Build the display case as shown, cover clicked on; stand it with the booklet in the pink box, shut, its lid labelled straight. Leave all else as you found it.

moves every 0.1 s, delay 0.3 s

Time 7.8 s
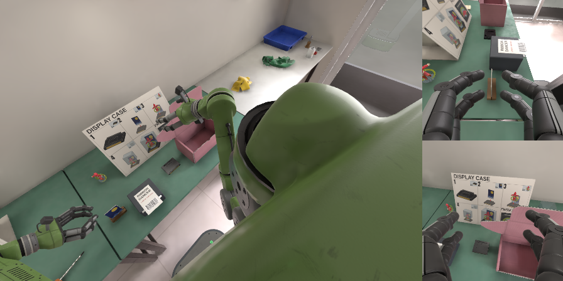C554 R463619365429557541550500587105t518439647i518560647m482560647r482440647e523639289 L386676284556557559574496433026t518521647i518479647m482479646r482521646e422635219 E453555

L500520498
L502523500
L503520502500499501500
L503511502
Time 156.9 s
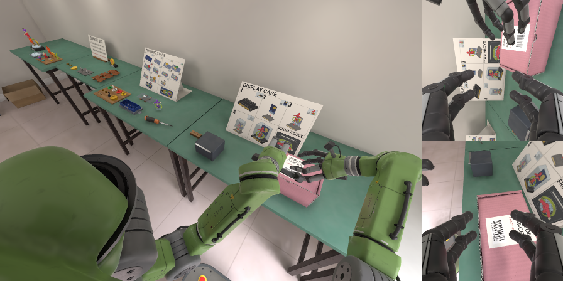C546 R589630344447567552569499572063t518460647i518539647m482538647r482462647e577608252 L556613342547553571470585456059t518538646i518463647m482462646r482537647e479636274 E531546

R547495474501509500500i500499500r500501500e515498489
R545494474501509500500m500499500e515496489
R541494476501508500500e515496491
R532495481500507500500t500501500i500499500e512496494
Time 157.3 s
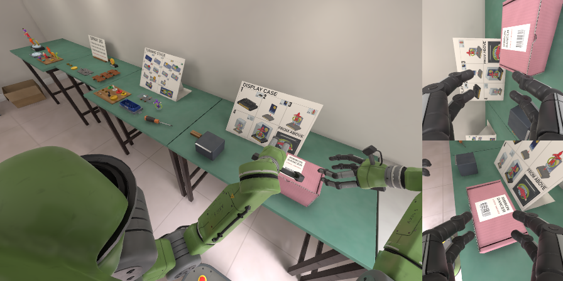C546 R609625333455566560579498561062t518461646i518539647m482539647r482461646e583607246 L556613342547553571470585456059t518538646i518463647m482462646r482537647e479636274 E531546

R521496487500505500500e509498496
R510497494
hold
hold
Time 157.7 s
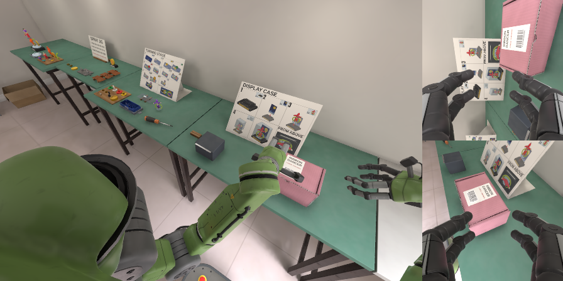C546 R624623325461565565585499552061t518462646i518539647m482538647r482462646e588606243 L556613342547553571470585456059t518538646i518463647m482462646r482537647e479636274 E531546

hold
hold
hold
hold
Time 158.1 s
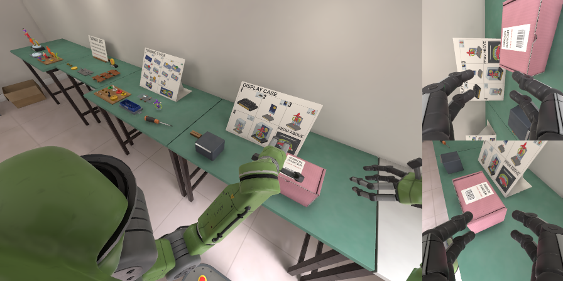C546 R625623325461565565585499552061t518462646i518538647m482538647r482462646e589606243 L556613342547553571470585456059t518538646i518463647m482462646r482537647e479636274 E531546

hold
R498499499
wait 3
R499499500
hold
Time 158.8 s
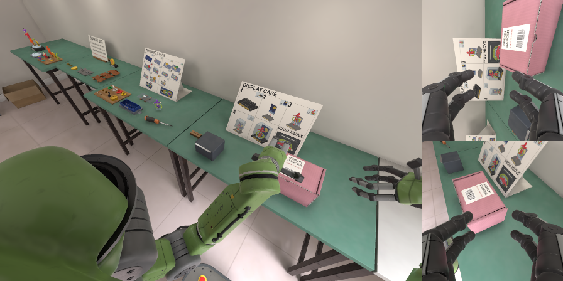C546 R625623325461565565585499552061t518462646i518538647m482538647r482462646e588606243 L556613342547553571470585456059t518538646i518463647m482462646r482537647e479636274 E531546

hold
hold
hold
hold
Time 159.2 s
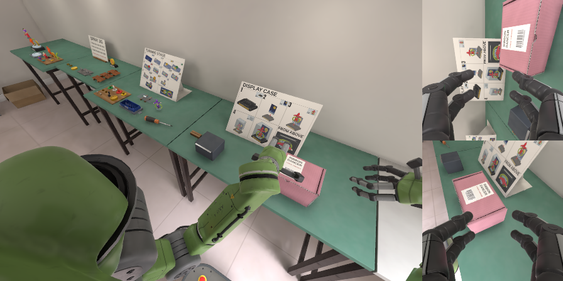C546 R625623325461565565585499552061t518462646i518538647m482538647r482462646e589606243 L556613342547553571470585456059t518538646i518463647m482462646r482537647e479636274 E531546

hold
hold
hold
hold
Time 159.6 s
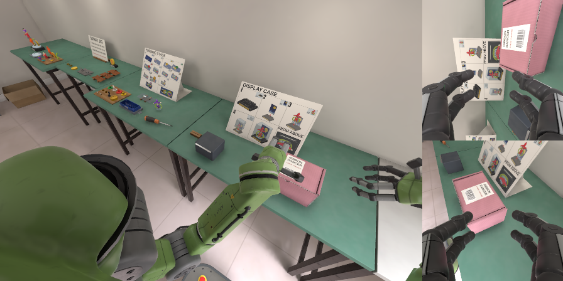C546 R625623325461565565585499552061t518462646i518538647m482538647r482462646e589606243 L556613342547553571470585456059t518538646i518463647m482462646r482537647e479636274 E531546

done
